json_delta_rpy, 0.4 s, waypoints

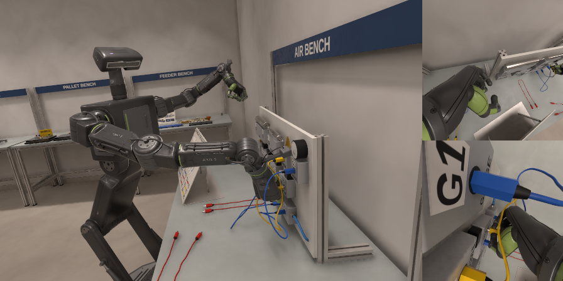R 700 -57 162, 14 89 -43, 22 -45 -87, 0, tips 14 36 105, 18 57 108, 6 45 63, -10 43 56, -22 42 51. L 399 439 409, -1 -70 -71, -87 -35 36, 14, tips 17 -26 106, 17 -67 107, 6 -44 75, -9 -40 66, -21 -39 60. Base. Camera 841 -841 554, -42 87 -25, 91 41 -11

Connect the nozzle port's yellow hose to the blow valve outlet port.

{"right": {"position": {"x": 7.5, "y": 7.7, "z": 8.0}, "rotation": {"roll": 0.3, "pitch": -0.9, "yaw": 0.5}, "grip": 0.01, "thumb": {"thumb_x": 6.6, "thumb_y": 20.2, "thumb_z": -12.9}, "index": {"index_x": 4.7, "index_y": -22.2, "index_z": -15.5}, "middle": {"middle_x": 0.0, "middle_y": 0.0, "middle_z": -0.1}, "ring": {"ring_x": -0.1, "ring_y": 0.1, "ring_z": -0.2}, "little": {"little_x": 0.4, "little_y": 0.1, "little_z": -0.1}}, "left": {"position": {"x": -2.6, "y": 1.0, "z": 0.0}, "rotation": {"roll": -0.4, "pitch": -0.1, "yaw": 0.4}, "thumb": {"thumb_x": -0.1, "thumb_y": 0.0, "thumb_z": -0.1}, "index": {"index_x": -0.1, "index_y": 0.0, "index_z": -0.1}, "middle": {"middle_x": -0.1, "middle_y": 0.0, "middle_z": 0.1}, "ring": {"ring_x": 0.0, "ring_y": 0.0, "ring_z": 0.1}, "little": {"little_x": 0.2, "little_y": 0.0, "little_z": 0.4}}, "base": {"forward": -0.4, "left": 0.0, "turn_left": 0.0}}
